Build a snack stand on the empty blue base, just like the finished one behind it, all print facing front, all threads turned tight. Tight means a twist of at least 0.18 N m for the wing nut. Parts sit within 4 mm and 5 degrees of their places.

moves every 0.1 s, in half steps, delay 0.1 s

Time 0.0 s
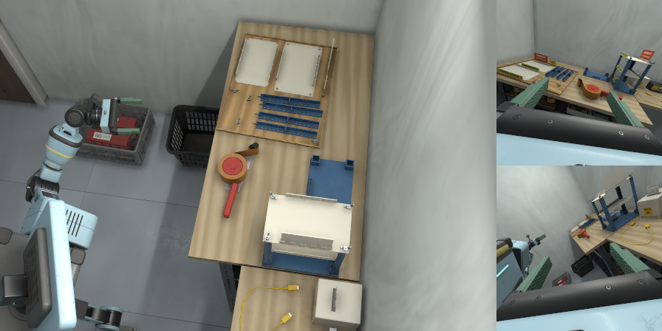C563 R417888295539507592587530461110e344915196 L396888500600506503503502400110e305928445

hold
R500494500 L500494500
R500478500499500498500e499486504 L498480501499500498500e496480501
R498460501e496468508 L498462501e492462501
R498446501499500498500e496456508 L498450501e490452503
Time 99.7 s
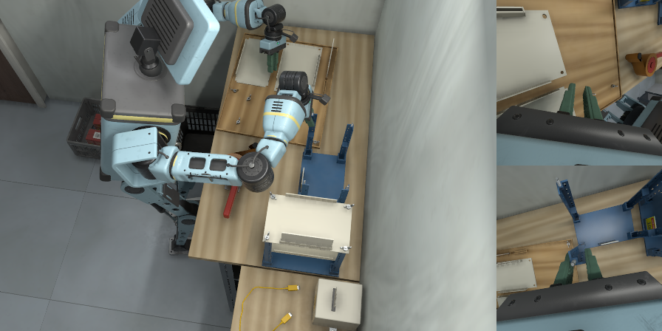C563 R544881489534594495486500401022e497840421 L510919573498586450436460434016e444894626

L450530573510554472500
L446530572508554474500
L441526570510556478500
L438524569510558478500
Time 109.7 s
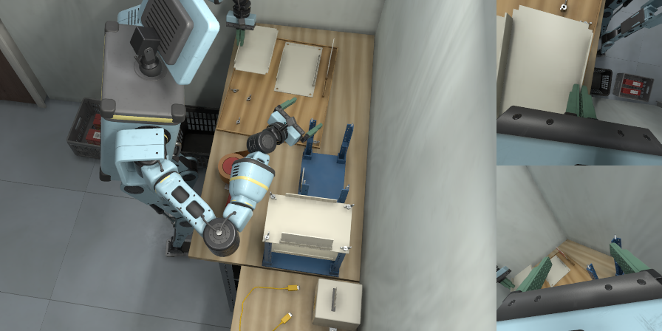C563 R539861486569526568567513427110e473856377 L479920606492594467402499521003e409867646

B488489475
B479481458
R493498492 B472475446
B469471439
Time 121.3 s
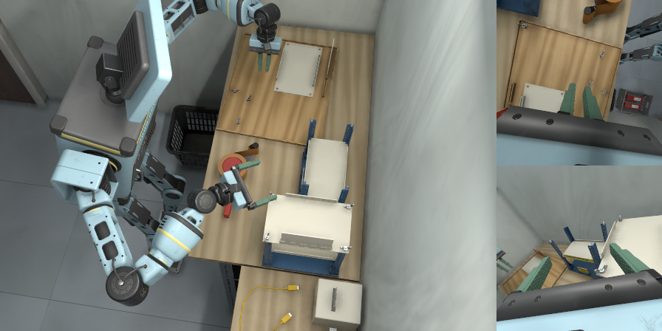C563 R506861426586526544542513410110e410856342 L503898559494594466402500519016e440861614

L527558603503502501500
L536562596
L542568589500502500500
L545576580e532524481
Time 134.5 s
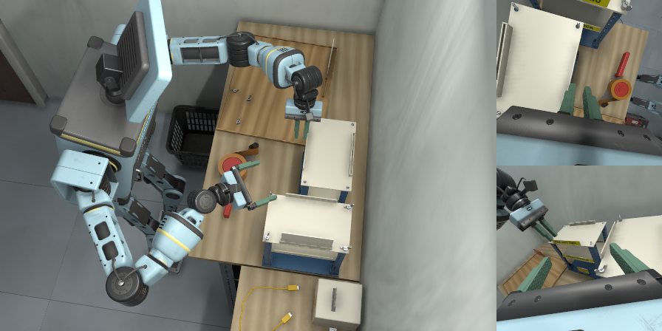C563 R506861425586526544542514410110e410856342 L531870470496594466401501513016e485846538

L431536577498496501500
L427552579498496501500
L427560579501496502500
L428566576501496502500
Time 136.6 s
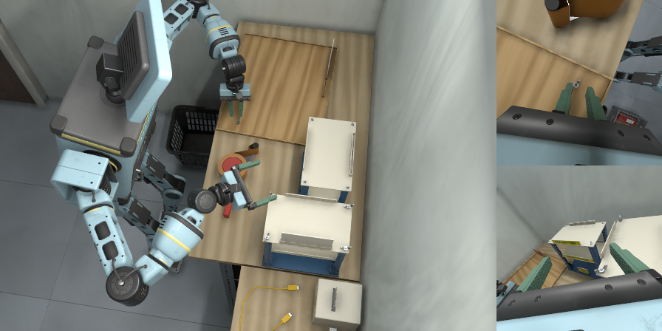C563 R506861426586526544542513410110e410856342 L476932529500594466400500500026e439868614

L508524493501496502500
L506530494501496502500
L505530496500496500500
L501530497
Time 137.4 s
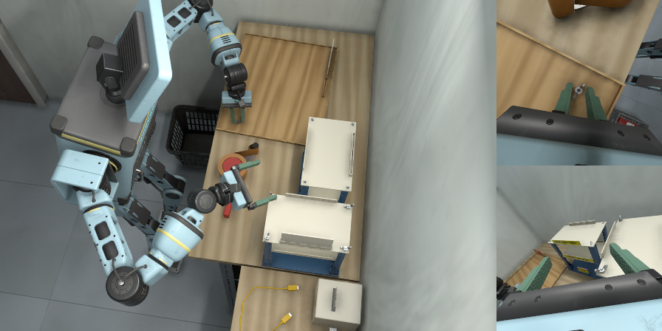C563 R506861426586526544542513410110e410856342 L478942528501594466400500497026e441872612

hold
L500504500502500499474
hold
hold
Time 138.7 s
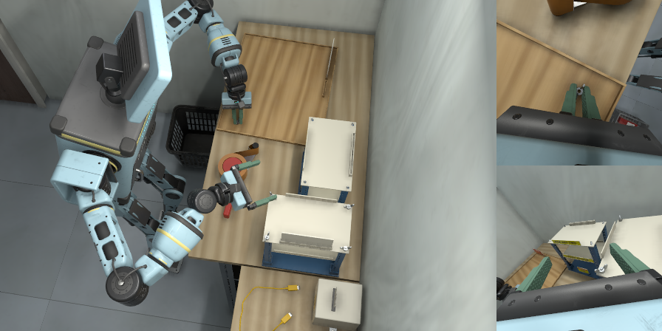C563 R506861426586526544542514410110e410856342 L478943528501594466400500497012e441872612

R501432502 L511458494
R500430500e503458503 L518440486
R500444500e501464502 L525424473
R500466500 L531412458500496500500
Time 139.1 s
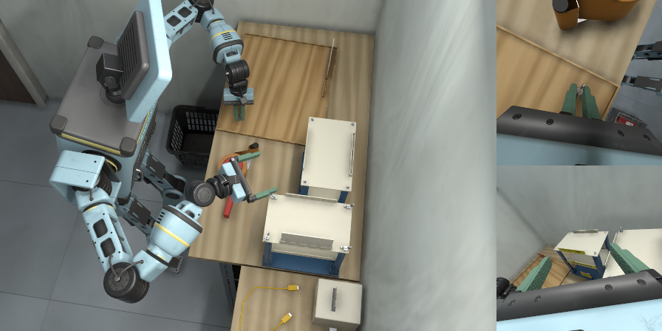C563 R506846426586525544542513410110e411849342 L480933526501594466400500497012e443871611

R502486499 L532404450500486500500
L531400446500476500500
L526400445498464501500
L524400444498454501500
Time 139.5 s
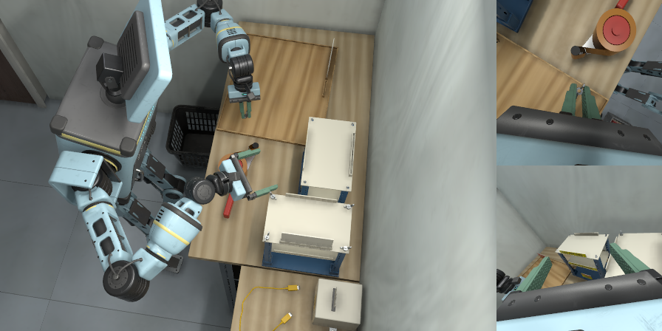C563 R506844426586526544542514410110e412846343 L487912515505594467401500484012e453870605

L517398444500448500500e564472443
L508398447500446500500e564462437
L495402451498446501500e557458437
L484410459499450503500e549456438
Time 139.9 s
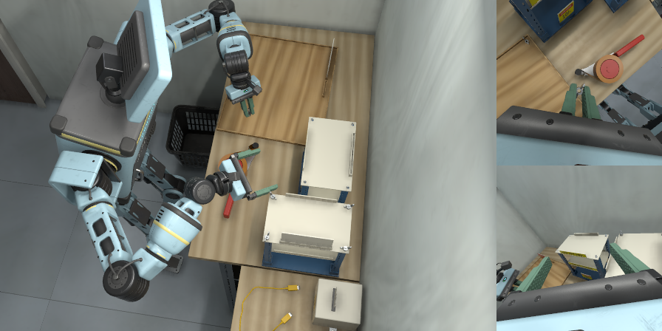C563 R506844426586526544542514410110e412846343 L490890504518594471415500448012e466864593

L483430474501462502500
L484452484500474500500
R500504500 L490480495500486500500
L497492499
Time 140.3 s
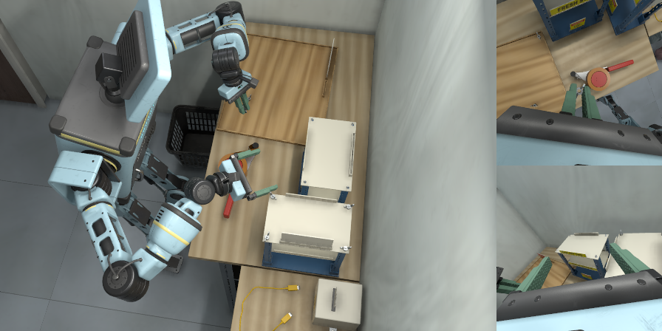C563 R506844426586526544542514410110e411846343 L487877498525594477431500428012e474856582

L500500500
hold
hold
B504496500
B509489500
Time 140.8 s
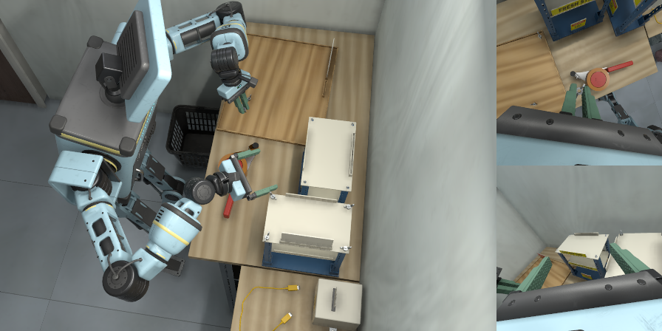C563 R506844426586526544542513410110e411846343 L487876498525594477431500428012e474855581

B515481501
B520474501
B524470501
B526468501
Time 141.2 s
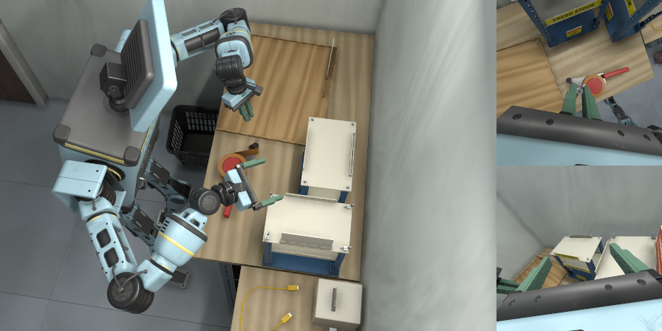C563 R511844416586526544542513410110e416846334 L492876488525594477431500427012e478855573

B526469501
B523472501
B519476500
B514482500
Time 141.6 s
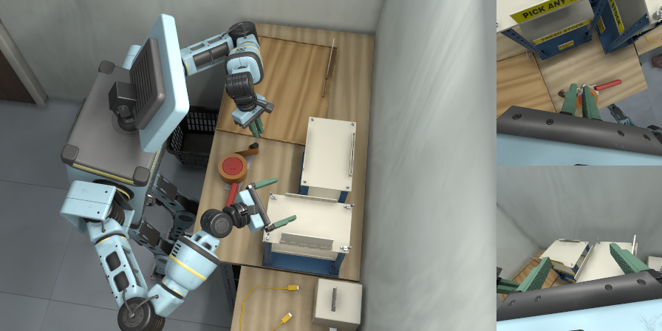C563 R520844401586526545542514410110e424846319 L500877473525594477431500427012e486855558

B508491500
hold
hold
hold
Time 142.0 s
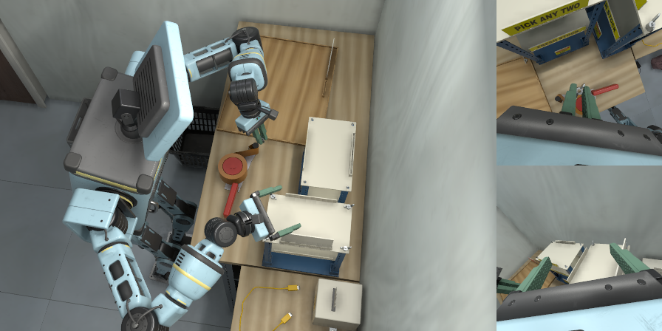C563 R522844397586526545542514411110e427846313 L502876469525594477431500427012e489855552

hold
hold
hold
hold
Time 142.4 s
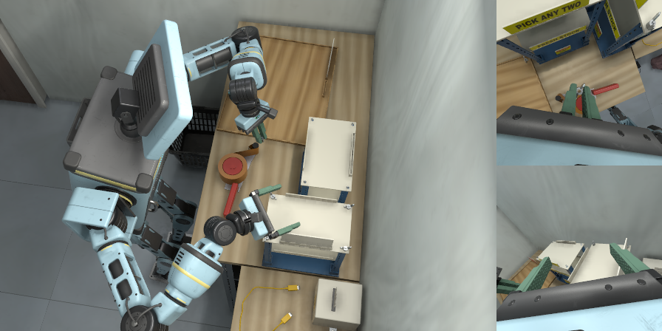C563 R521844397586526545542514410110e427846314 L501876469525594477431500427012e489855553

hold
hold
hold
L520488485
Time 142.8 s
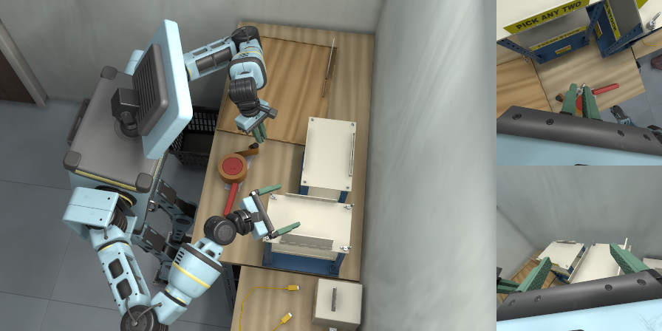C563 R521844397586526545542514410110e427846314 L501876470525594477431500427012e489855553

L541476472
L563472454500498500500
L581472444500494500500
L589476439500486500500
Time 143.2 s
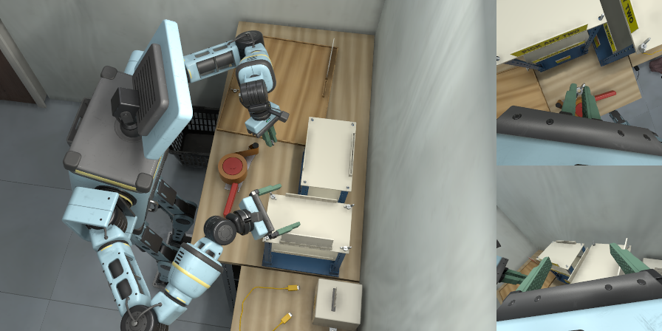C563 R521844397586526544542513410110e427846314 L512872462525594477432500427012e492853546

L593482438499476498500
L593488438499466498500
L595492437499456498500
L595494437499452498500
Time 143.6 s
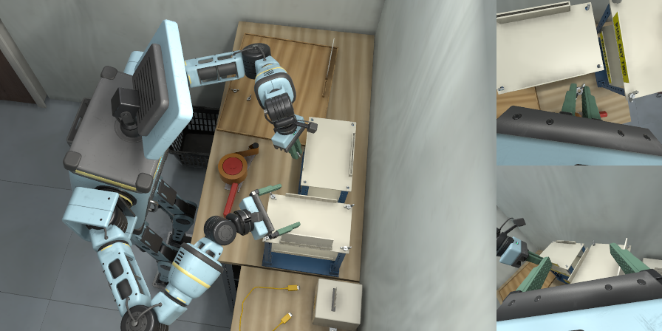C563 R521844397586526544542513410110e427846314 L532868449528594483448500414012e498849528

L593498438499452498500
L586504442499454498500
L578508449499458496500
L568514457499462496500
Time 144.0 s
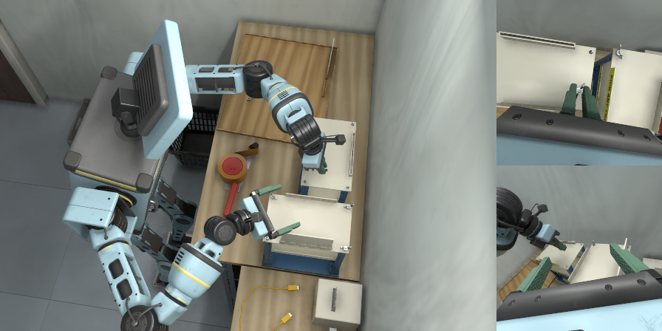C563 R521844397586526544542513410110e427846314 L551868436532594493480500402012e499844506

L559520462501468497500
L547524470501476497500
L528526482499486498500
L513520494499494498500
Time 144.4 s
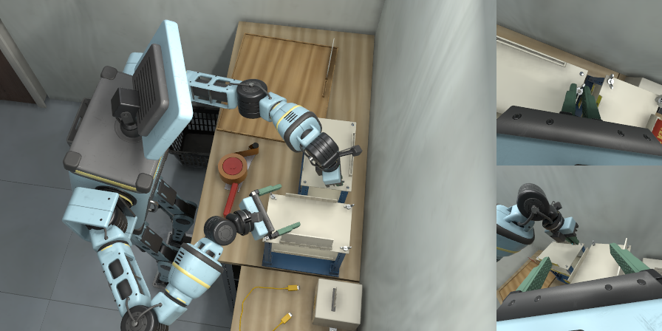C563 R521844397586526544542514410110e427846314 L563873429534594501501500400012e494841485

L504510501
hold
hold
hold
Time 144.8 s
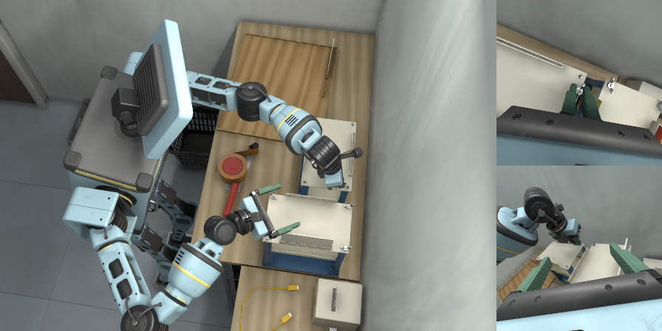C563 R521844397586526545542513410110e427846314 L564874429534594501503500400012e494842483

hold
hold
L510504499
L518506498
L524508496
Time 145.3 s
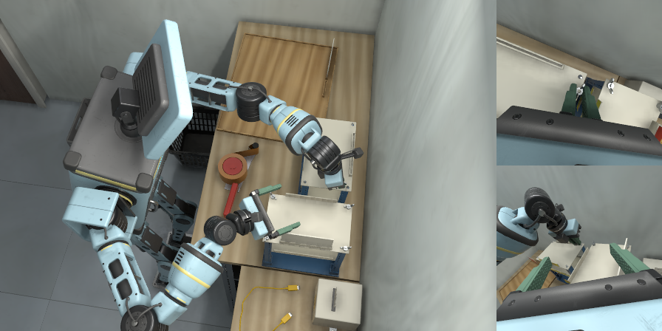C563 R521844397586526545542513410110e427846314 L564875429534594501503500400012e493841482

L527510498
L519512500
L509512501
L505514503
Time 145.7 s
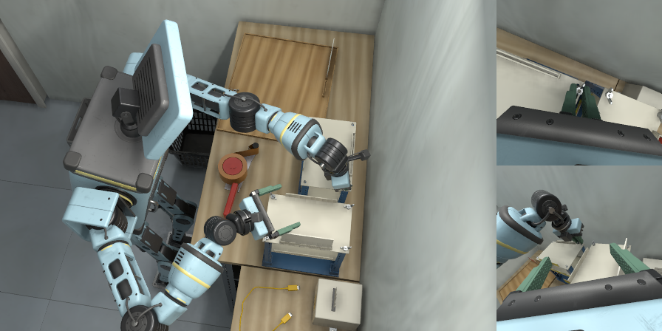C563 R521844397586526544542514410110e427846314 L569877428534594501503500400012e488840471

L503516501
L502514499
L500510500
L500506500
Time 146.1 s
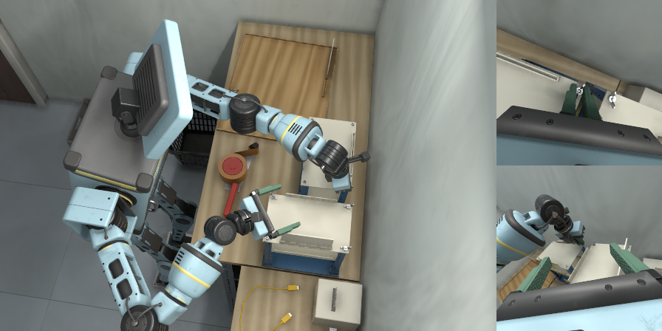C563 R521844397586526545542514410110e427846314 L570880429534594501503500400012e489842472

hold
hold
hold
hold
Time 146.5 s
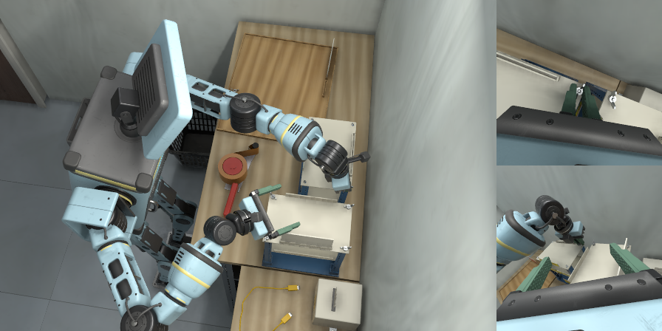C563 R521844397586526545542514410110e427846314 L570880429535594501503500400012e489842472

L501504497500522500500
L501504497500548500500
L502504499501574502500
L500504500501592502500
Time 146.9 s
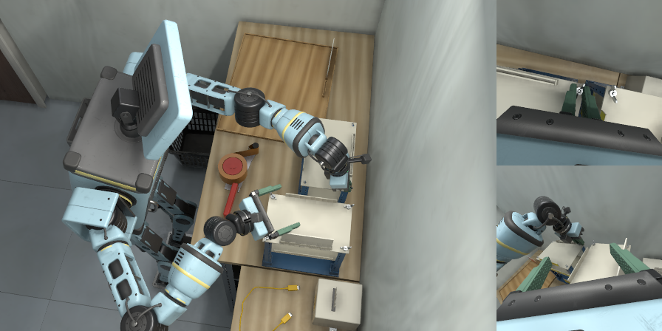C563 R521844397586526545542514410110e427846314 L570880428534594493479500402012e492843479

L499504498500588500500
L499504498500570500500
L499504498502558499500
L499502498502554499500
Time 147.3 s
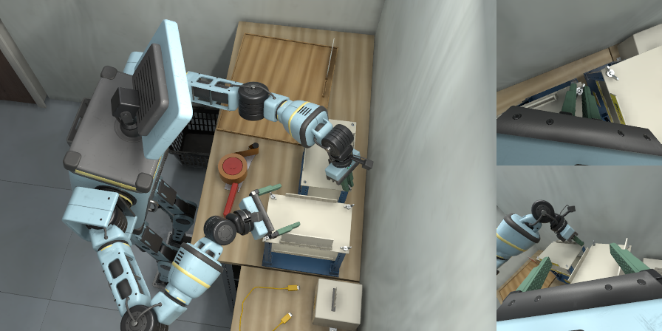C563 R521844397586526545542513410110e427846314 L570880428524594475429499430012e495845485

L499504498502538499500
L500504500502516499519
hold
hold
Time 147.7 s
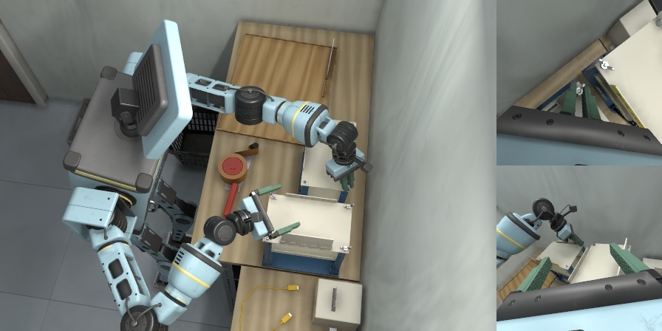C563 R521844397586526545542513410110e427846314 L569880428518594471415500447018e493842480

L500498500500500500500
hold
hold
hold
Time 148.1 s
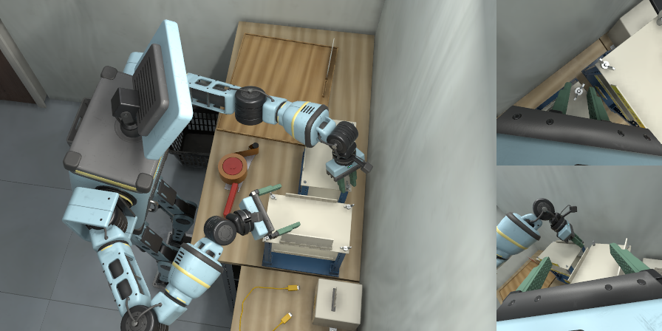C563 R521844397586526545542513410110e427846314 L569880428518594471415500447031e493842480

L497488505
L492472513
L483452526
L473442538
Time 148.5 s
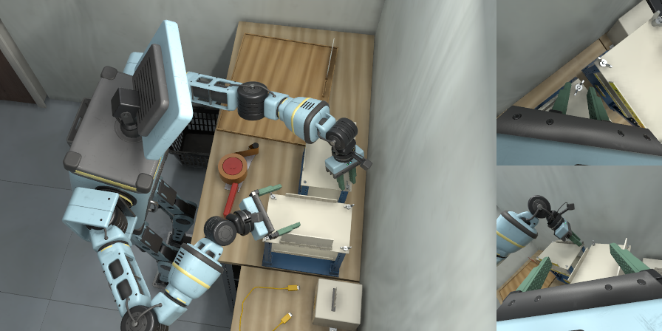C563 R521844397586526545542514410110e427846314 L568876430518594471415500447031e494842484

L464446552
L457458562
L448472574
L441486584
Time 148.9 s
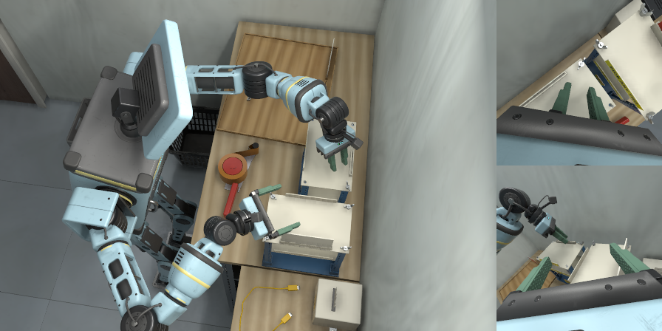C563 R521844397586526545542514410110e427846314 L560865442519594471415501447031e499842504

L436500593
L433510598498500501500
L431518598499498503500
L431524598499492503500
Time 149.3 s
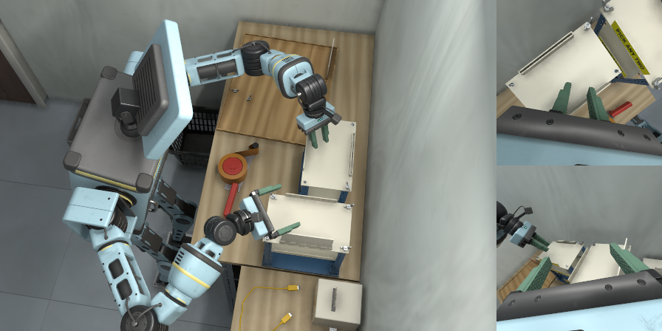C563 R521844397586526545543514411110e427846314 L546865462519594471416501447031e497848531

L431526598499488503500
L433530598501484502500
L435534597501480502500
L437540596501476502500
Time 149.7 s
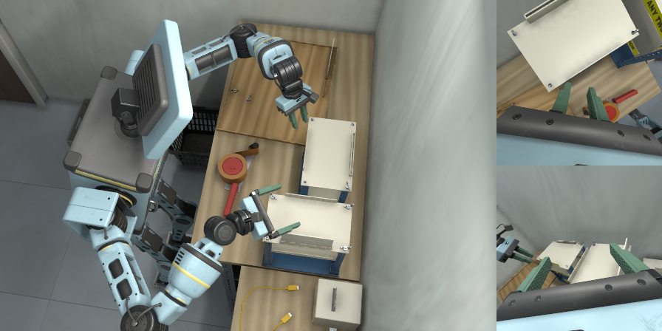C563 R521844397586526545543514411110e427846314 L531871483522594473422501438031e488854555

L439542596499474503500
L441544597499472503500
L447546602501472502495
L456548603501474502500
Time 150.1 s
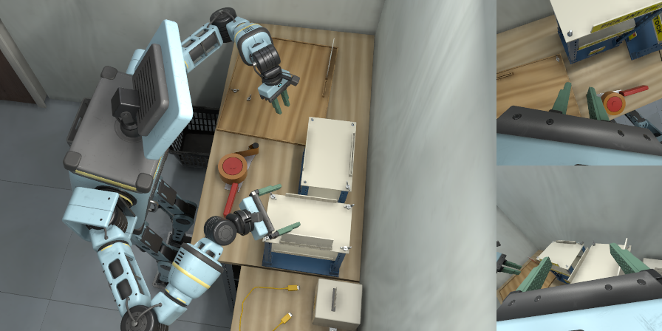C563 R521844397586526545543514411110e427846314 L518880504527594478436500424031e470857575

L465550604501476502500
L476552607500476500500
L481552609500476500500
L479554608501476502500
